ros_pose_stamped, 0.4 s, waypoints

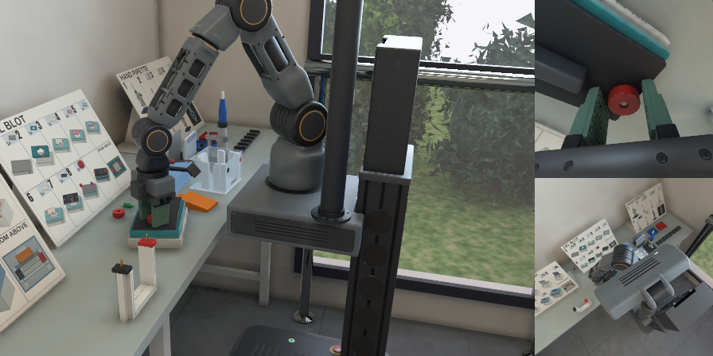R 322 279 74, 1 1 -100, -87 49 -1, 38. Base. Camera -199 1250 605, 24 -90 -37, -96 -27 4
pose: {position: {x: 0.3215, y: 0.2790, z: 0.0737}, orientation: {x: -0.507, y: 0.862, z: -0.001, w: 0.007}}
gripper: {position: 0.0379}
base: {forward: 0.0000, left: 0.0000, turn_left: 0.000}

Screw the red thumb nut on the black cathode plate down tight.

pose: {position: {x: 0.3219, y: 0.2793, z: 0.0741}, orientation: {x: -0.827, y: 0.562, z: -0.006, w: 0.006}}
base: {forward: 0.0001, left: 0.0000, turn_left: 0.000}
